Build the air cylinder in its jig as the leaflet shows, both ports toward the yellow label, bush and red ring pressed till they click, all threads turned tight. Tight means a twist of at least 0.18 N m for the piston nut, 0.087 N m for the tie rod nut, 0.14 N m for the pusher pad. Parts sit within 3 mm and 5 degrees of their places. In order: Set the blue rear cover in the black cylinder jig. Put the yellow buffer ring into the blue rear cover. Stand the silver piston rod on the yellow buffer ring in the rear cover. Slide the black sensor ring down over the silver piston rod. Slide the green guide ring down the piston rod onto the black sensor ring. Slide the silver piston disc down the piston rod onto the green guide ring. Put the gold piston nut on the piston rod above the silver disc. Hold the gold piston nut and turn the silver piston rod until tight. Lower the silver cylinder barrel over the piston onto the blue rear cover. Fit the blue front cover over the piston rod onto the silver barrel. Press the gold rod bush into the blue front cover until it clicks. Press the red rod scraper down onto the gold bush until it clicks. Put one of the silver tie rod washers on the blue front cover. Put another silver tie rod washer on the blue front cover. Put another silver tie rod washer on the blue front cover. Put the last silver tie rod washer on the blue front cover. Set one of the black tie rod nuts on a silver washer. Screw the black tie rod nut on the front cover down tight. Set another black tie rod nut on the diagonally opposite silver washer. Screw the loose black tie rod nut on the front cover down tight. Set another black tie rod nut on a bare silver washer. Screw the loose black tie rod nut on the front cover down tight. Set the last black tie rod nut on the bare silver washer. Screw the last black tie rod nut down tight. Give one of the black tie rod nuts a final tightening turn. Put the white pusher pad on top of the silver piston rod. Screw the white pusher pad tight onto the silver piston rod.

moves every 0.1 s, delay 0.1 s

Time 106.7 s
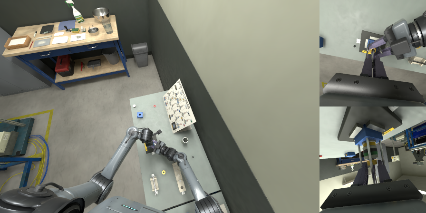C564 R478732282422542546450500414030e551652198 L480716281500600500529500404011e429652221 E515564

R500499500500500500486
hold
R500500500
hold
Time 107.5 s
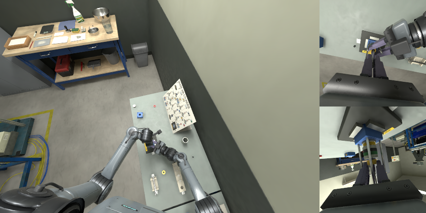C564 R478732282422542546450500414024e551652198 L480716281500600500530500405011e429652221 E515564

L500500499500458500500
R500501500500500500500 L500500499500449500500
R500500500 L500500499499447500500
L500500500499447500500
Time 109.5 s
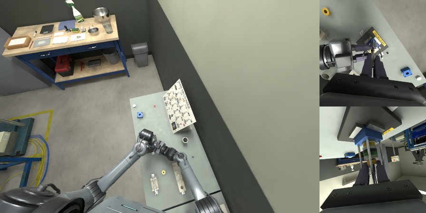C564 R478732282422542545450500414024e551652198 L479716281499600500415500553011e423651213 E515564

L500500500501448500500e507501508
L500500500500447500500
L501500501500448500500
L501500501500448500500
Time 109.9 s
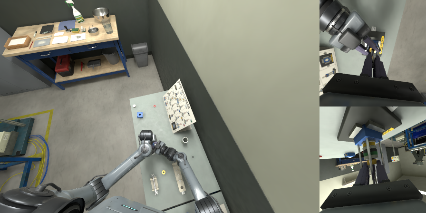C564 R478732282422542545450500414024e551652198 L480716281500600499403500475011e425652216 E515564

L500500501500451500500
L500500501500470500500
L500500500500490500500
L500500500
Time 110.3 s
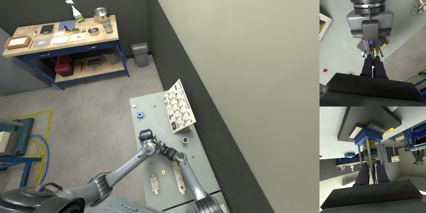C564 R478732282422543545450500413024e551652198 L480716281500600499432500427011e429652219 E515564

hold
L500500501500501500510
L500500501500501500508
hold
L500500500
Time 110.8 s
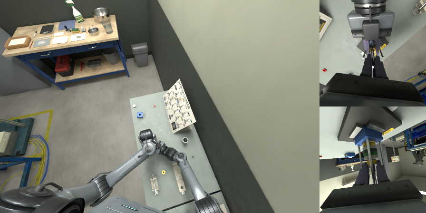C564 R478732282422542545450500414024e551652198 L480716281500600499432500427011e429652219 E515564

hold
hold
L500500500500503500500
L500500500500522500500
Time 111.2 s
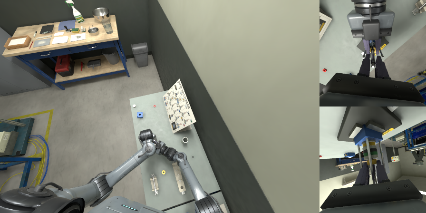C564 R478732282422542545450500413024e551652198 L480716281500600499431500427019e429652219 E515564

L500500500500543500500
L499500500500552500500
L500500500500553500500
L500500500500553500500
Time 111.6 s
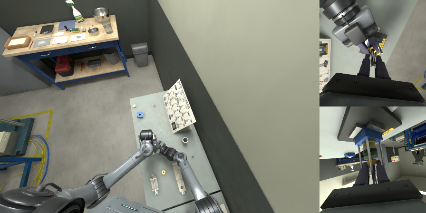C564 R478732282422542545450500413024e551652198 L480716281499600499404499473019e426652217 E515564

L500500500500553499500
L500500500500552499500
L500500500500552500500
L500500501500553500500
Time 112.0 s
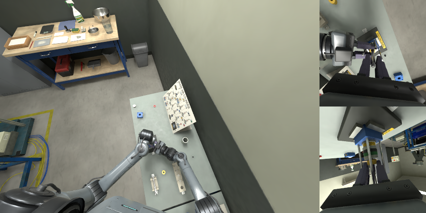C564 R478732282422542545450500413024e551652198 L480716281500600500414500551019e423651213 E515564

L500500501500553499500
L501499500500552499500
L500500500500552500500
L500500500500553500500
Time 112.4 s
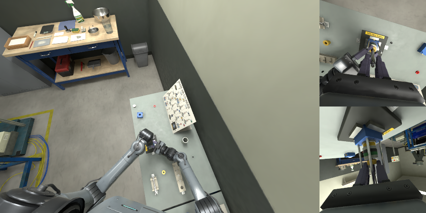C564 R478732282422542545450500413024e551652198 L480716281500600500478500598019e422651211 E515564

L500500500500553500500
L500500500500553500500
L500500500500553500500
L500500500500552499500
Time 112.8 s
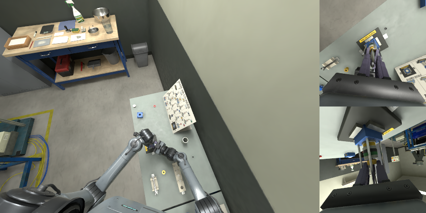C564 R478732282422542545450500413024e551652198 L480716281500600500556500583019e423651212 E515564

L500500500500552499500
L501500500500553500500
L500500501500553500500e505501505
L500500501500553500500
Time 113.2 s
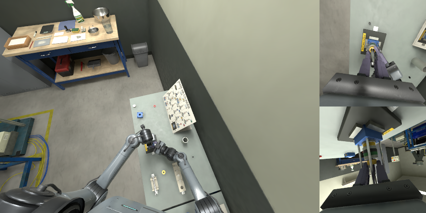C564 R478732282422542545450500413024e551652198 L480716281500600500599499516019e425651213 E515564

L500500499500553500500
L500500500500552500500
L500500500499552500500
L501500500499553500500
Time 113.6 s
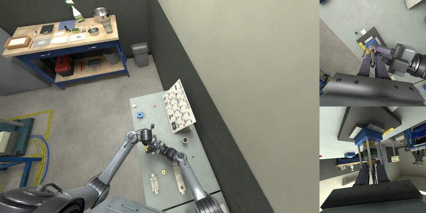C564 R478732282422542546450500413024e551652198 L480716281501600500579500439019e427652217 E515564

L500500501500549500500e506501509
L499500501500530500500
hold
L501500499500501500500
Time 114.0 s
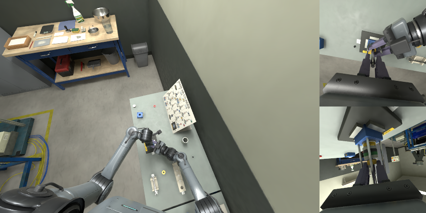C564 R478732282422542545450500413024e551652198 L479716281500600500525500403019e429652221 E515564

L500500500500500501481
hold
hold
hold
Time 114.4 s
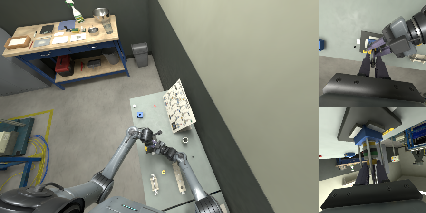C564 R478732282422542545450500413024e551652198 L480716281500600500524500403019e430652221 E515564

hold
hold
L500500500500496500500
L500500500500478500500
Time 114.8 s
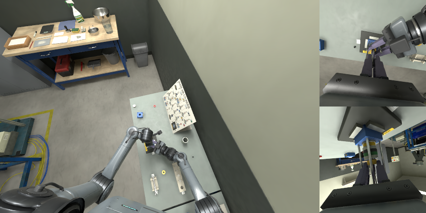C564 R478732282422542545450500414024e551652198 L480716281500600500524500403011e430652221 E515564

L500500500500458500500
L500500500500449499500
L500500500500447500500
L501500500500447500500
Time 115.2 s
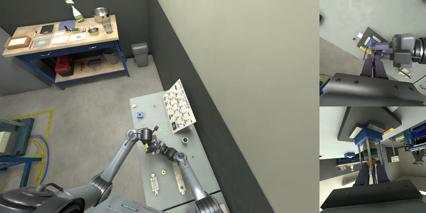C564 R478732282422543545450500413024e551652198 L480716281500600499570500428011e428652217 E515564

L501500500501448500500
L500500500501448500500
L500500500500448500500
L500500500500448499500
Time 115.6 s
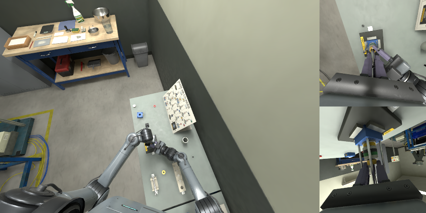C564 R478732282422542546450500413024e551652198 L480716281500600500600500501011e426651213 E515564

L501500500501448500500
L500500500501448500500
L500500501500448500500
L500501500500448500500
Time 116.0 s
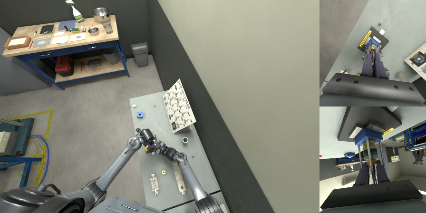C564 R478732282422542545450500413024e551652198 L480715281500600500568500573011e423651212 E515564

L501501500501448500500
L500500500501448500500
L500500501500448500500
L500501501500447500500
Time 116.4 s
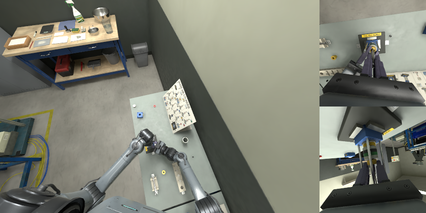C564 R478732282422542545450500413024e551652198 L480715281500600500495500600011e422651211 E515564

L500501500500447500500
L500501500500448500500
L500501501500448500500e506501508
L501500501500448500500
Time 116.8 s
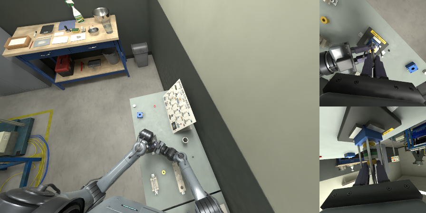C564 R478732282422542545450500413024e551652198 L480716281500600500424500565011e422651213 E515564

L501500501500448500500
L500501500500448500500
L500501500500448500500
L500501500500448500500
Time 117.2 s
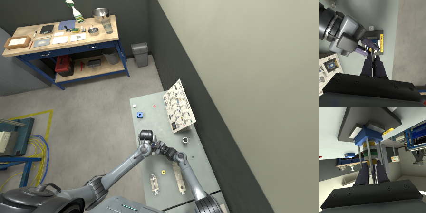C564 R478732282422543545450500414024e551652198 L480716281499600500400499491011e425652216 E515564

L501501501500451500500
L501501500500469500500
hold
hold
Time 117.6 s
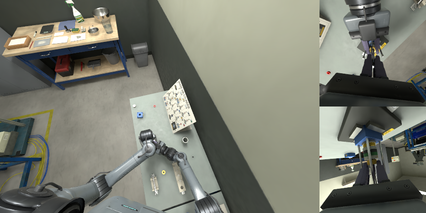C564 R478732282422543545450500414024e551652198 L480716281499600500427500431011e428652219 E515564

L500500500500501500510
L500500501500501499508
hold
hold
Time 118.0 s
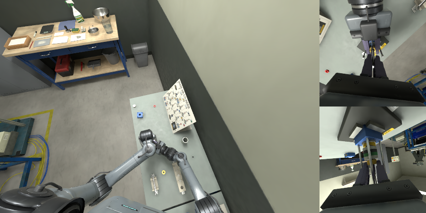C564 R478732282422543545450500413024e551652198 L479715281500600500428500430011e428652219 E515564

hold
hold
L501500499500504500500
L500500500500522500500
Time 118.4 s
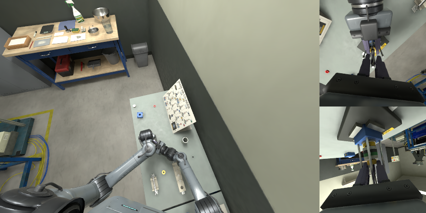C564 R478732282422542546450500413024e551652198 L480716281500600500428500431019e429652218 E515564

L500500500500542500500
L499500500500551500500
L500500500500553500500
L500500500500553500500
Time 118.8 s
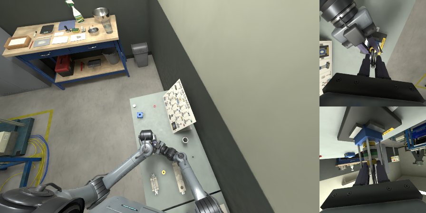C564 R478732282422542545450500413024e551652198 L480716281500600500403500477019e426652216 E515564

L500500500500552500500
L500500500500552500500
L500500501500552500500
L500500500500552500500
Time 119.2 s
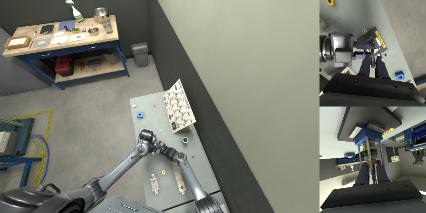C564 R478732282422542545450500413024e551652198 L480716281499600500416499555019e423651214 E515564

L500500500500552499500
L500500500500552499500
L501500500500552500500
L500500500500552500500
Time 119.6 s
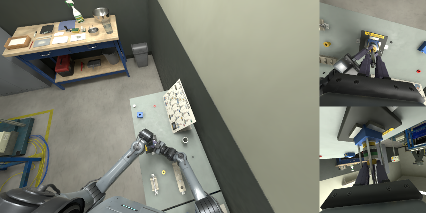C564 R478732282422542545450500413024e551652198 L480716281500600500481500598019e422651211 E515564

L499500501500552500500
L500500500500552500500
L501500500500552500500
L501500500500552500500
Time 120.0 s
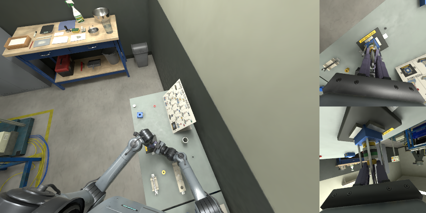C564 R478732282422542545450500413024e551652198 L480716281500600501558500581019e423651212 E515564

L500499500500552500500
L500499501500552500500e505501501
L500500501499552500500
L500500499499553500500
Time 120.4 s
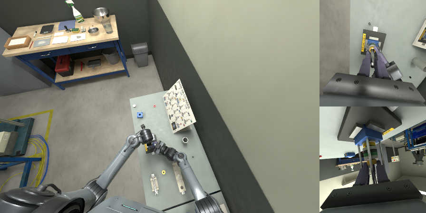C564 R478732282422542546450500413024e551652198 L480716281500600501599500515019e424651213 E515564

L500500500500553500500
L500500500500552500500
L500500501500552500500
L500500500500552500500
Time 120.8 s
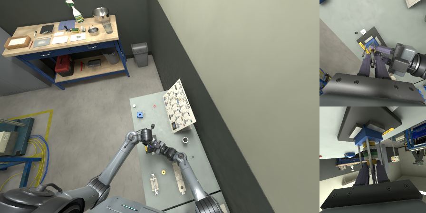C564 R478732282422542546450500413024e551652198 L480715281500600500579500439019e427652216 E515564

L499500500500548500500
L500501500499530500500
hold
hold
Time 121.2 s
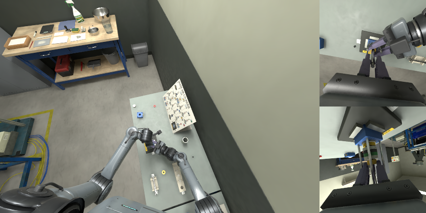C564 R478732282422542546450500413024e551652198 L480715281500600500524500403019e429652221 E515564

L500500500500499500481
hold
hold
hold
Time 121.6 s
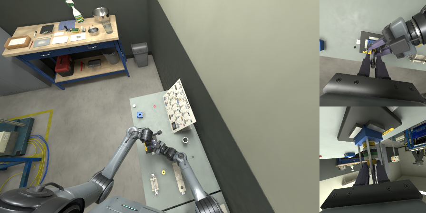C564 R478732282422542545450500413024e551652198 L480716281500600500524500403019e430652221 E515564

hold
hold
L500500500500497500500
L500500500500478500500
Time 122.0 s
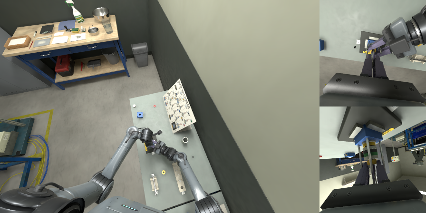C564 R478732282422542545450500413024e551652198 L480716281500600500524500403011e430652221 E515564

L500500500500458500500
L500500499500449500500
L500500500500447500500
L500500500500448500500
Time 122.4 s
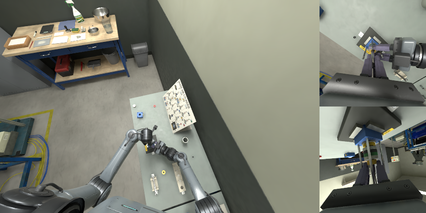C564 R478732281421542545450500413024e551652198 L480716281500600500577500436011e428652217 E515564

L500500500500448500500
L500500499500448500500
L500500500500448499500
L500500500500447499500
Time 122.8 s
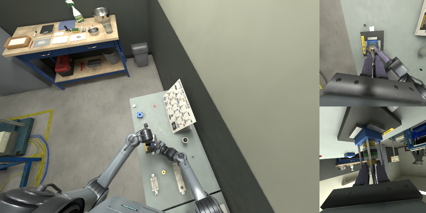C564 R478732282422542545450500413024e551652198 L480715281500600500599500511011e425651214 E515564

L501500500500447500500
L501500500500448500500
L501500500500448499500
L500500500500448499500
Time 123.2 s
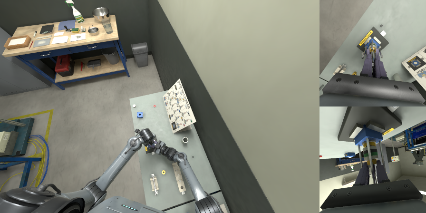C564 R478732282422542546450500413024e551652198 L480715281500600500561500580011e423651212 E515564

L501501500500448500500
L501501500500448500500
L501500500501448500500
L500500500501448500500
